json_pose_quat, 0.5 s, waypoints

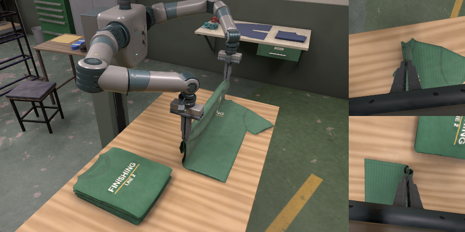R 527 -475 177, 0 0 -100, -99 15 0, 5. L 623 143 176, 0 0 -100, 99 -16 0, 6. Base. Camera 720 -1303 872, -23 79 -57, 96 29 1
{"right": {"position": [0.527, -0.475, 0.177], "rotation": [0.000, 0.651, -0.759, 0.000], "gripper": 0.005}, "left": {"position": [0.623, 0.143, 0.176], "rotation": [0.000, -0.761, -0.649, -0.001], "gripper": 0.006}, "base": [0.000, 0.000, 0.000]}

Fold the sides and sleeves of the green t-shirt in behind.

{"right": {"position": [0.571, -0.483, 0.223], "rotation": [0.001, 0.651, -0.759, 0.002], "gripper": 0.000}, "left": {"position": [0.668, 0.135, 0.222], "rotation": [0.000, -0.761, -0.649, -0.002], "gripper": 0.007}}
